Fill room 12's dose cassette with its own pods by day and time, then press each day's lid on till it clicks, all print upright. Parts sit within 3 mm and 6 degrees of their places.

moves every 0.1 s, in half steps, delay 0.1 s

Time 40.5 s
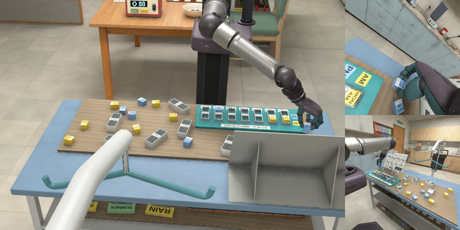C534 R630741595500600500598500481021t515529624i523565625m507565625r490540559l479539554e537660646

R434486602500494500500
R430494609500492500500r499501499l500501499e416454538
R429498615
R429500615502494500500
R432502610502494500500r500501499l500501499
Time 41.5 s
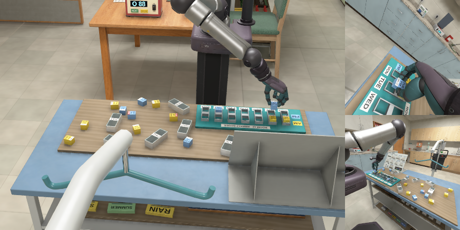C534 R606741633500600499599500489021t515529624i523565625m506565625r490542556l478542551e510640661

R497514505
R500510502
R500506502
hold
hold
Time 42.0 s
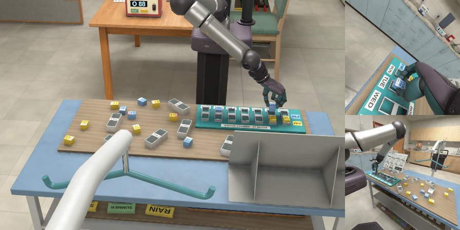C534 R605743634500600500599500490021t515529624i523565625m506565625r490542556l478542551e510642661

hold
R498508500500498498500
R496516499500496498500
R496524499
R498524500
R500526502
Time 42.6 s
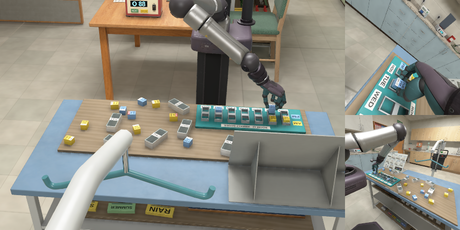C534 R605746634501600500600499491021t515529624i523565625m506565625r490542556l478542551e509645660

R500524502
R500518502
hold
hold
hold
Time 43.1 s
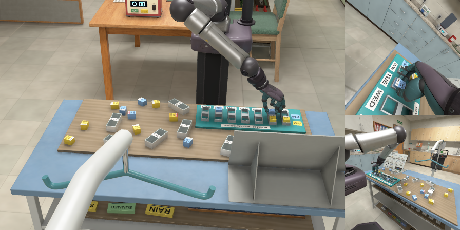C534 R605750634501600500600499492021t515529624i523565625m506565625r490542556l478542551e510648659

Rt500510497i500495499m500495498
Rt500503500i500498500m500498500
Rt500499500i500501500m500501500
R500496502t500497500i500503500m500503500
R498486502t500495500i500505500m500505500
R500474502t500499500i500502500m500501500r500499502l500499501
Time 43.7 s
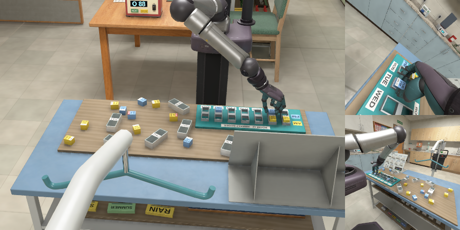C534 R605750634501600500600499492026t515526624i524568625m506567625r490542556l478542551e510648659

R501460496500504500500t500495500i500505500m500505500r500500503l501498503
R503452486500510500500r500499503l501497503
R508450465500522500500t500496500m500504500r500499507l501499505
R516454440500534500500r500499505
R524468409500552500500r500499504l500499503
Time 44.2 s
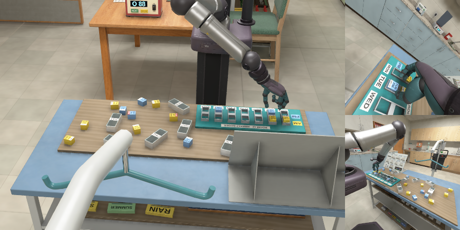C534 R606742630501600500599499484037t515521625i524573625m506573625r490541562l479539556e510642661

R533484382500568500500r500500502l500500502
R537500363500582500500r500500502l500500502
R542510351500588500500
R540514351498586500500
R537514361496578501500
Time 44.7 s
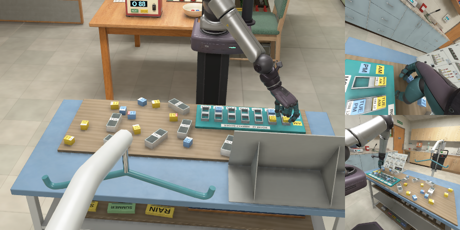C534 R613741604500600502578501437038t515520625i524573625m506573626r490540566l478539559e536628658

R529512390496562501500
R522514421496546501500
R512516456
R504518480498512502500
R499516496
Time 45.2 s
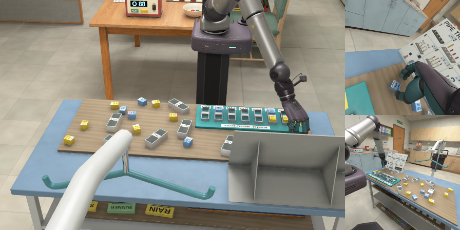C534 R619745585501600501550500413038t515520625i524573625m506573626r490540566l478539559e567629659

R498510500
R498506502
hold
hold
hold
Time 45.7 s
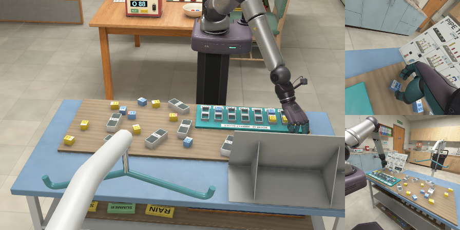C534 R619747585500600500549500413038t515520625i524573625m506573626r490540566l478539559e570630658

R499518504498502500500
R502536502t500506500i500495500m500495500
R501540504
R500528502i500495500m500495500
R498514502t500505500i500495500m500494500
Rt500505500i500495500m500495500
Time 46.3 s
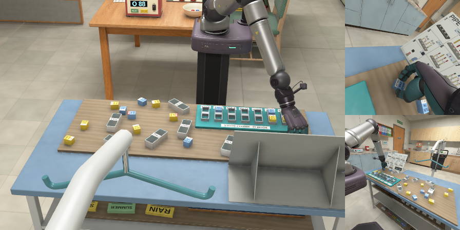C534 R619753585500600500548500412028t515526625i524569625m506569626r490540566l478539559e573634657

Rt500505500i500495500m500494500
Rt500502499i500499499m500498499
Rt500507498i500497499m500497498r500500499
R497498503t501512496i499495498m500495497r500500497l501500497
R497486503t501514496i499494498m500494497
